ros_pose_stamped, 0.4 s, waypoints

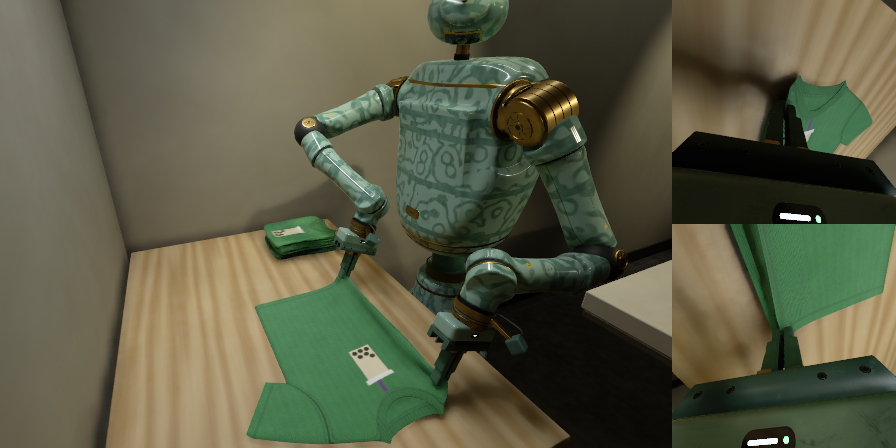R 343 -10 44, 37 2 -93, 93 3 37, 4. L 329 380 44, 37 1 -93, 93 3 37, 4. Base. Camera 694 754 560, -36 -84 -40, -92 39 0
right_pose: {position: {x: 0.3432, y: -0.0101, z: 0.0440}, orientation: {x: 0.683, y: 0.705, z: 0.139, w: 0.131}}
right_gripper: {position: 0.0038}
left_pose: {position: {x: 0.3291, y: 0.3804, z: 0.0441}, orientation: {x: 0.683, y: 0.705, z: 0.137, w: 0.132}}
left_gripper: {position: 0.0044}
base: {forward: 0.0000, left: 0.0000, turn_left: 0.000}

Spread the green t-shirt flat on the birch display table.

right_pose: {position: {x: 0.3276, y: -0.0100, z: 0.0303}, orientation: {x: 0.682, y: 0.703, z: 0.144, w: 0.137}}
right_gripper: {position: 0.0000}
left_pose: {position: {x: 0.3137, y: 0.3794, z: 0.0304}, orientation: {x: 0.681, y: 0.704, z: 0.146, w: 0.143}}
left_gripper: {position: 0.0058}
